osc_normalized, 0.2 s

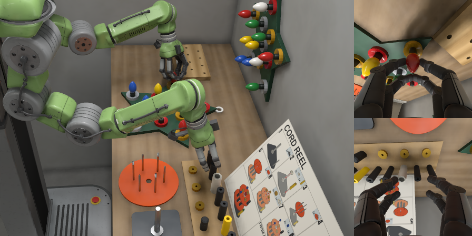R 540 -270 972, 34 0 -94, 0 100 0, 61, tips 18 -38 147, 18 38 147, -18 38 147, -18 -38 146. L 500 201 912, 20 -28 -94, 81 59 0, 22, tips 18 18 146, 18 -19 146, -18 -4 141, -18 6 141. Base. Camera 292 -1079 1879, 13 73 -67, 99 -12 6

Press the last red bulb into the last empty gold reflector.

[-0.002, -0.001, 0.001, 0.000, 0.000, 0.000, 0.04, 0.000, 0.000, 0.000, 0.000, 0.000, 0.000, 0.000, 0.000, 0.000, 0.000, 0.000, 0.000, -0.003, -0.003, -0.060, 0.000, 0.000, 0.000, 0.91, 0.000, -0.051, -0.063, 0.000, 0.059, -0.102, 0.000, 0.057, -0.091, 0.000, -0.063, -0.091, 0.000, 0.000, 0.000]
